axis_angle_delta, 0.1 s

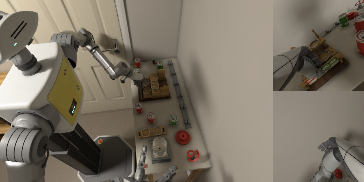R 476 -256 1266, 54 84 1, 78 -49 -38, 104, tips 9 -10 133, 25 112 135, 7 113 135, -11 113 131. L 386 389 862, 3 1 -100, -100 2 -3, 0, tips 17 -42 135, 26 -59 135, 5 -57 135, -11 -42 62. Base. Camera 464 -420 1894, -8 60 -80, 99 0 -11

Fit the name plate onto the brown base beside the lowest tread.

right position: 0.0 0.0 0.0; rotation: 0.97 0.22 -0.04 0.1
left position: 0.0 0.1 0.0; thumb: 0.0 0.1 0.0; index: 0.0 -0.1 0.0; middle: 0.0 -0.1 0.0; ring: 0.0 -0.1 0.0
base: 0.0 0.0 0.0
